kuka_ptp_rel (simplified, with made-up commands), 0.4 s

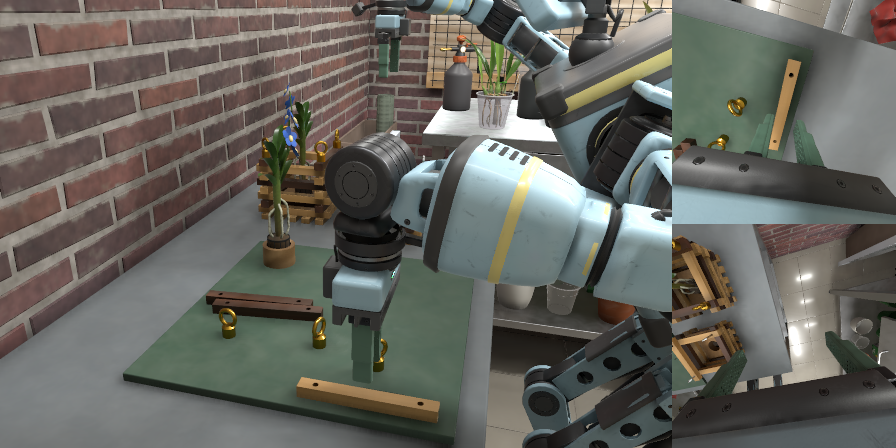R joints 158 41 -103 80 -64 106 -140, 534 -284 287, 0 0 -100, 0 -100 0, 110. L joints 139 97 -99 106 -89 100 11, 370 565 74, 0 0 -100, -2 100 0, 29. Torso joints 357. Base. Camera 253 1066 433, 27 -89 -36, -96 -29 0

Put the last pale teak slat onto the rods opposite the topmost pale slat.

R: PTP_REL {A1 -0.02, A2 -0.05, A3 0.00, A4 -0.05, A5 0.00, A6 0.00, A7 -0.01}
L: PTP_REL {A1 -1.22, A2 0.19, A3 -0.84, A4 0.24, A5 -0.45, A6 -1.99, A7 0.01}
